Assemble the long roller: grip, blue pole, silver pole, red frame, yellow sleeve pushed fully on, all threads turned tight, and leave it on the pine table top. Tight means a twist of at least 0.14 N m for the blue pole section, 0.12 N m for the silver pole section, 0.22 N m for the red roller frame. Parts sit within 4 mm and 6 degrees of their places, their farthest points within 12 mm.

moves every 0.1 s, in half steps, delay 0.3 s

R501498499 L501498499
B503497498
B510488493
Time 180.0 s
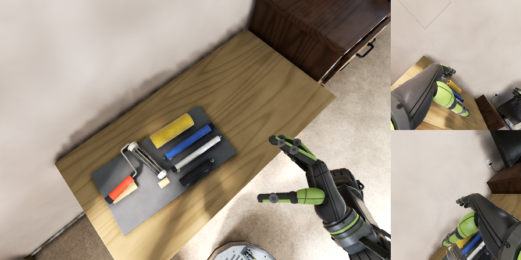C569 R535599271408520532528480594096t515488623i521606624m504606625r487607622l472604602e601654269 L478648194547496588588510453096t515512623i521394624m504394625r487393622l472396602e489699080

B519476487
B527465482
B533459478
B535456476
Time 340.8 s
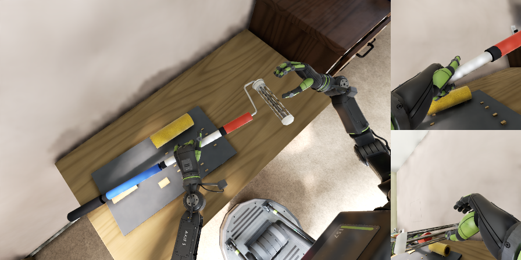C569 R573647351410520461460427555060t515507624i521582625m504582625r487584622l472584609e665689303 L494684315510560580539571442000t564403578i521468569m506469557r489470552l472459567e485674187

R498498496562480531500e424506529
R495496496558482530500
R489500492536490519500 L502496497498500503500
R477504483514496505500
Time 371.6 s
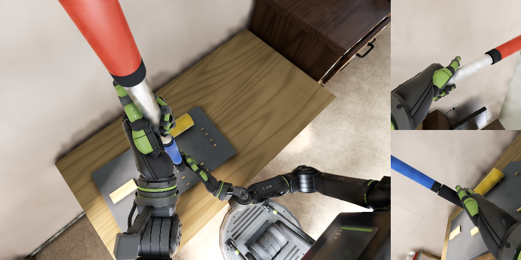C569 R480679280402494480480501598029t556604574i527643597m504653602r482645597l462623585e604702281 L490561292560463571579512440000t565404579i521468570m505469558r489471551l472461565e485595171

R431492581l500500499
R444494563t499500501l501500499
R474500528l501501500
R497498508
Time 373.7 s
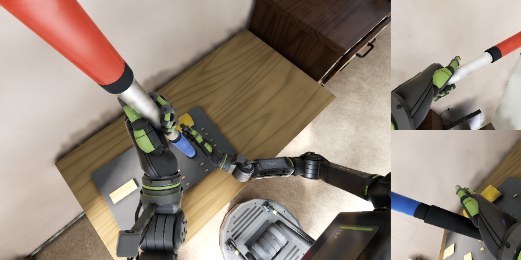C569 R487675302402494479479502598030t556603574i527643597m504653602r482645597l460623585e613699292 L490560292557455569579507439000t564403578i521468568m505469558r489471551l472461566e486593171

R463510436e457510451
R426510463e431494462
R411508489e420474494
R416504523l499497503e424452539
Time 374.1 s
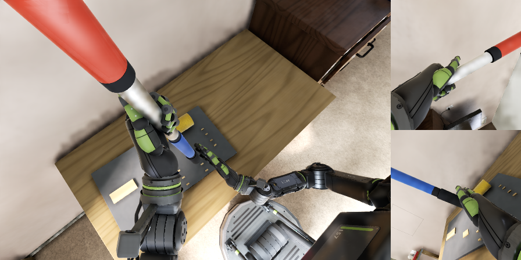C569 R499676281402494479479502598029t555604574i527643597m504653602r482645597l460623585e619706283 L491560292557456569579507439000t564403578i521468568m505469558r489471551l472461566e485594171

R426498557l498496504e436442560 L506492502505502489500
R432496576l498495505e443438560
R432492582e446448530
R431492581t500500501l500498503e445464490
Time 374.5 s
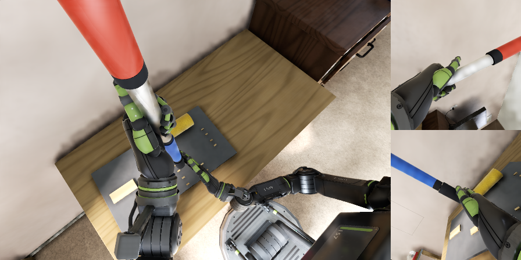C569 R481679279402494480480501598030t555604574i527643597m504653602r482645597l462626582e604701282 L490561292560462571579512440000t565404579i521469569m505470558r488471551l472461565e485595171

R432490579l500501500e437472461
R450498558l500502499e448478459
R479500522
Rl500501498
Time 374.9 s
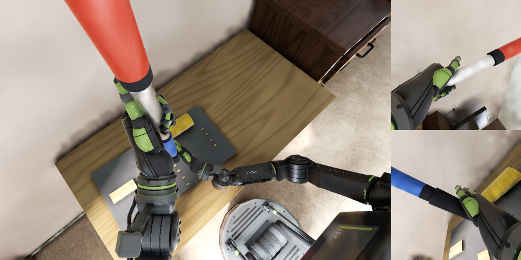C569 R466678297403493479479501598030t557603574i527643597m504653602r482645597l460621587e592691288 L490560293560463570579515440000t565404579i521470569m505470558r488470551l472460566e485595171

R504494501l500502498
Rl500501498 L509492502
Rl500501499
R504494501l500501499
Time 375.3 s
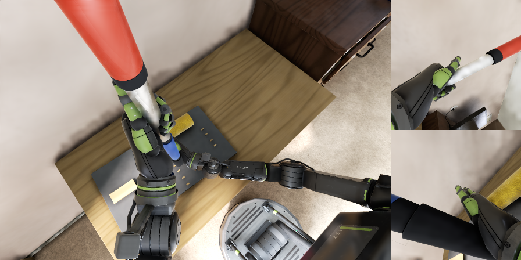C569 R459678304403493478478502597029t556604575i527643597m504653602r482645597l460622586e586688283 L490560292560462570579513440000t564404579i521469569m505470558r488471551l472461566e485595171

R524490518e518504523
R550486534l500502498e541504555
R562486528e553506559
R565488510e553520529
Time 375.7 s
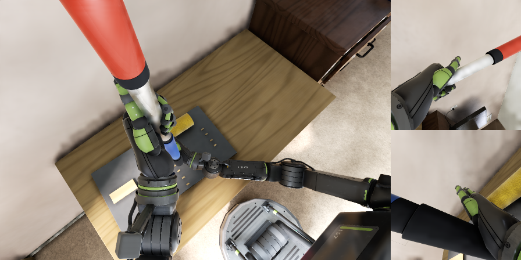C569 R459678304403494478478502597029t556604575i527643597m504653602r482645597l460623586e586688283 L490560292560462570579513440000t565404579i521469569m505470558r488471551l472461566e485595171

R563490499e550534502
R562492493e551534498 L504494495499500494500
R571494470e560534499
R582494446e566536494
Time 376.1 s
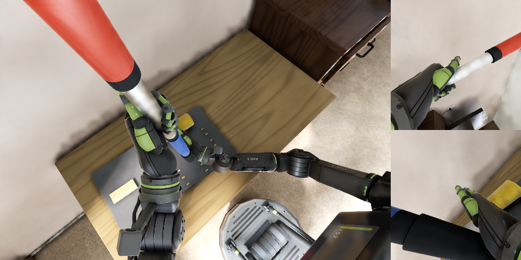C569 R469676309403494479478502598029t556604575i527643597m504653602r482645597l460624585e597690293 L491560293559458569579510439000t564404579i521468568m505469558r489470551l472461566e485594172

R582498429e563536482 L506496502
R576500420e556534471
R565500411e546534461
R550504408e531532451
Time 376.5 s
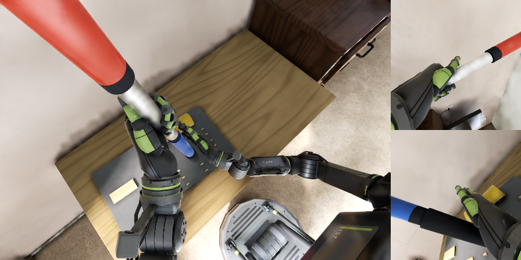C569 R486675303402494479479502598029t556604575i527643597m504653602r482645597l460624585e610698293 L491560292557456569579507439000t564403578i521468568m505469558r489470551l472461566e486594171

R501508421e489520447
R447510441e445504450
R415510467l500499501e423486466
R408508494e418466504 L503494500502500497500
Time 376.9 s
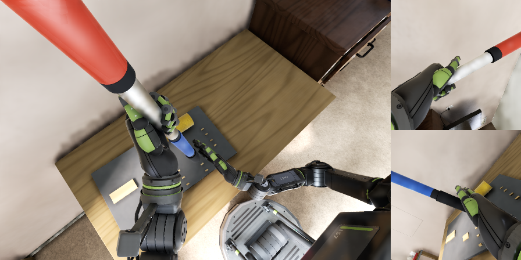C569 R499676284402494479479502598029t556604575i527643597m504653602r482645597l460624585e620706284 L491560292557456569579507439000t564403578i521468568m505469558r489470551l472461566e485594171

R416502530e425446549
R427498563e434434573
R431496581l498497502e443438555
R430494585l496498501e447458511
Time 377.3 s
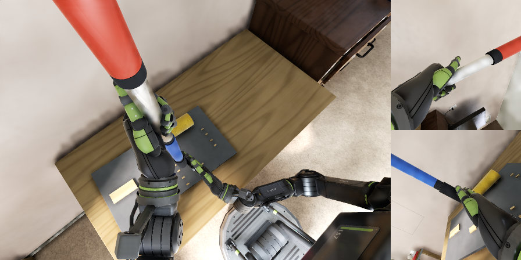C569 R486678277402494480480501598029t556604575i527643597m504653602r483646596l461625583e606703278 L490560292559461570579511440000t565404579i521469569m505470558r489470551l472461565e485594171

R431488581l497497502e443470476 L507492500
R436486574l500500499e437472454
R459494549e454480461
R485502514l501503497e480490483
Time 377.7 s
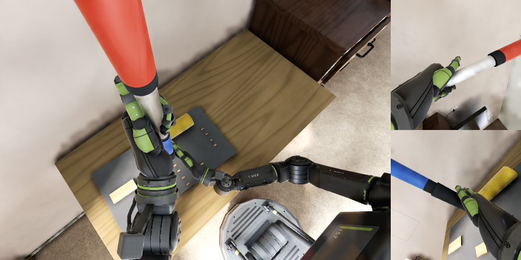C569 R468679293402494480480502598029t556604574i527643597m504653602r482645597l459622586e593692287 L490560292560463571579516441000t565404580i521470569m505470559r488471552l472460566e485595171

Rt499500500
R503492500
Rl500502498 Lr500498497
Rl500502497
